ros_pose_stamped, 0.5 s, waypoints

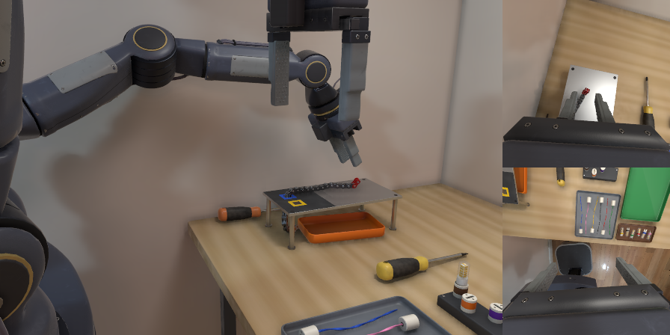R 409 -194 342, 0 0 -100, 0 -100 0, 110. L 773 121 151, 47 -8 -88, -6 -100 5, 32. Camera 106 -575 410, 49 82 -28, 86 -51 -1
right_pose: {position: {x: 0.4091, y: -0.1945, z: 0.3423}, orientation: {x: -1.000, y: 0.000, z: 0.001, w: 0.000}}
right_gripper: {position: 0.1100}
left_pose: {position: {x: 0.7731, y: 0.1208, z: 0.1513}, orientation: {x: 0.970, y: -0.025, z: 0.241, w: 0.033}}
left_gripper: {position: 0.0321}

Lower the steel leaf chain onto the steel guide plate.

left_pose: {position: {x: 0.7552, y: 0.1234, z: 0.2042}, orientation: {x: 0.970, y: -0.025, z: 0.240, w: 0.034}}
